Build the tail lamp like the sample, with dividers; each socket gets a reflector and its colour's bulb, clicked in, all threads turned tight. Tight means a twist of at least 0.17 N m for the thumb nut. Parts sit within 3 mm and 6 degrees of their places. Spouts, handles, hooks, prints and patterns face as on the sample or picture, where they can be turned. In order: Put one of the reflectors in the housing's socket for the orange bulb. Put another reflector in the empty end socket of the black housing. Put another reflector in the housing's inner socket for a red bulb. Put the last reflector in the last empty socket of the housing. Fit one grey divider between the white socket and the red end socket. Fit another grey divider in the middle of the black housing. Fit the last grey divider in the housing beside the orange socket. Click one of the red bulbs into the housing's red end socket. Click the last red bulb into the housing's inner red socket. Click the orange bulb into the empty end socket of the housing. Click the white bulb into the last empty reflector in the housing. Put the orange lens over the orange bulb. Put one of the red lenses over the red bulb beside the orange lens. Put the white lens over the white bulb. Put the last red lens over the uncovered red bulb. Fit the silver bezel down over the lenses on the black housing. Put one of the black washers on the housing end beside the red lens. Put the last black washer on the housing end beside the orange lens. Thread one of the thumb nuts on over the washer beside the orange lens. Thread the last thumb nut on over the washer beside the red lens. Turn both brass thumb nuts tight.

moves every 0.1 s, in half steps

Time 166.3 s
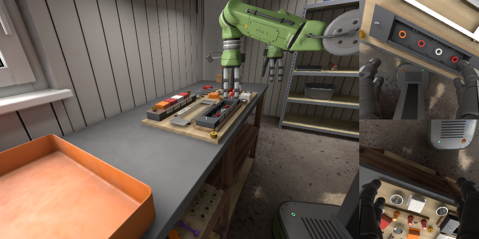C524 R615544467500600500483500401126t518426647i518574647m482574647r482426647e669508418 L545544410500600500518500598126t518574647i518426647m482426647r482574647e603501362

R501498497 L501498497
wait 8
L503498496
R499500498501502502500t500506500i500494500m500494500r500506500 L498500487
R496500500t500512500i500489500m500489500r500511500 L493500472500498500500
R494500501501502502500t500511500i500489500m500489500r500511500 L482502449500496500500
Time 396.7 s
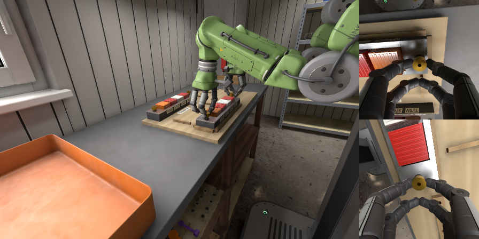C524 R564559452500600500430500571018t519483647i518517647m482506643r482494643e628522419 L517558391491599508437500423018t519517647i518483646m482494643r482506643e576521337

R500502500500484500500m500502500r500498500 L500502497500484500500t500501500m500498500r500502500
R499502502500472500500t500498500i500501500m500502500r500498500 L498502496498472499500t500502500i500498500m500498500r500502500
R493500505501440498500t500498500i500501500m500502500r500498500 L497502492498440496500t500502500i500498500m500498500r500502500
R488498505501406498500t500496499i500504499m500505500r500495500 L495500488500406494500t500504500i500496500m500495501r500505501
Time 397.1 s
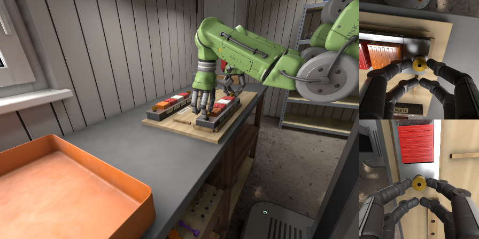C524 R563559453500600500414500551023t519481647i518520647m482508643r482492643e628522420 L516559391491599504459500409023t519520647i518481647m482492643r482508643e575521338

R485498503500390500500t500495500m500510502r500490502 L497498485500390494500i500496500m500490502r500509502
R484496500500386500500t500497500i500502500m500510503r500490503 L500498482500386494500t500501500i500498500m500489503r500510503
R484496497500386500500t500500501m500509502r500491502 L506498481501386493500m500491502r500509502
R485498493500386500500t500502500i500499500m500505501r500495501 L509498484504386493500
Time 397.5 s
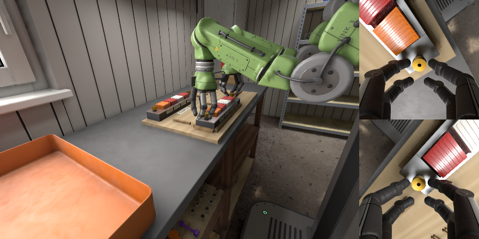C524 R559559453501600500405501469030t519477647i518523647m482518646r482482646e625520421 L516558387495600498541500409029t519522647i518478647m482482646r482518646e573522339

R488498490499386502500m500503501r500497501 L510498485505386494500m500497501r500503501
R489496488499388502500 L513498488504390495500
R494496492502424501500 L509498492503424497500
R498498496502472501500m500501500
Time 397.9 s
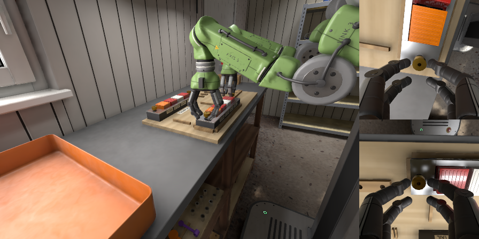C524 R557558451500600500448500414027t519479647i518522647m482521647r482479647e624518421 L518558385500600499590500457029t519522647i518478647m482479647r482521647e574523338

R503500497500496500500
L503500500500500500500
hold
R502500501500500500500
hold
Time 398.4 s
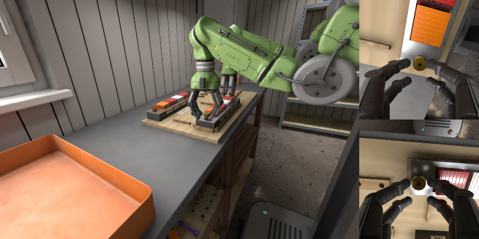C524 R557558451500600500453500412027t519479647i518522647m482522647r482479647e624518421 L518558385500600500593500463029t519522647i518478647m482479647r482521647e574523338

R501498498t500502500i500498500m500498500r500502500 Lt500497500i500502500m500502500r500498500
R501498498500502500500t500505500i500495500m500495500r500505500 L501500498500502500500t500494500i500505500m500505500r500495500
R503500500500506500500t500505500r500505500 L501500498500506500500t500494500i500505500m500505500r500495500
R503500500500508500500t500505500i500495500m500495500r500505500 L500498500502508501500t500499500i500505500m500505500r500495500
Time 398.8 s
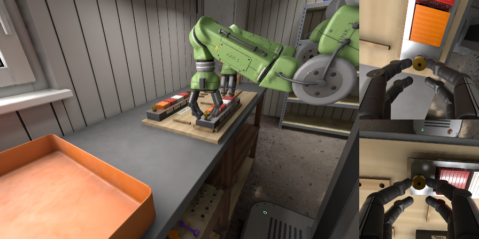C524 R557558451500600500452500413022t519482647i518519647m482518647r482482647e624518421 L518558385500600500592500461022t519519647i518481647m482482647r482518647e574523338

R503500500500508500500t500503499i500496499m500497499r500503499 L500498500502508501500t500496499i500503499m500502499r500497499
R503500500500514500500t500508497i500488496m500490496r500510496 L498500499500514500500t500490496i500511496m500510496r500490496
R504500501500524500500t500513494i500480491m500484492r500517492 L497500500500524500500t500484493i500518492m500516492r500483492
R506498505500556500500t500515493i500478490m500483492r500518492 L493498505500556500500t500483493i500521491m500518492r500482492
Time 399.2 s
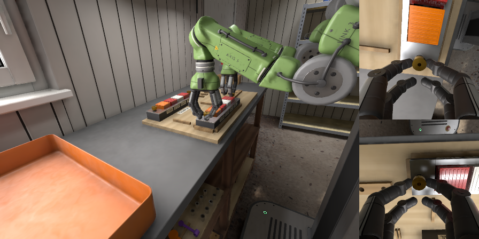C524 R557558451500600500442500419019t519483647i518518646m482509643r482492643e624518421 L518558385500600500587500451019t519518647i518482646m482491643r482508643e574522338

R511498509500592500500t500516493i500477490m500487494 L489498509500590500500r500488494
R515498507502610501500i500478491m500490497 L490498512500608500500m500509496r500491496
R517498504502612501500t500516494m500490496 L493498515502614501500
R519498503500614500500 L497498516502616501500
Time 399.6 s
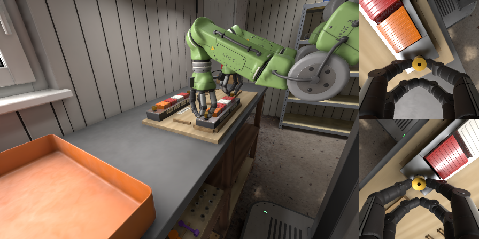C524 R560558453500600500402500481018t518483646i518517646m482506642r482495642e626520421 L516559387500600500529500404018t519517647i518483646m482494642r482506642e571521340

R520498499500614500500 L501498517500614500500e495484506
R518500494500614500500 L504498517500614500500e496484505
R515500492500612500500 L508498515500612500500e499486504
R511498494500576500500 L508498509500576500500
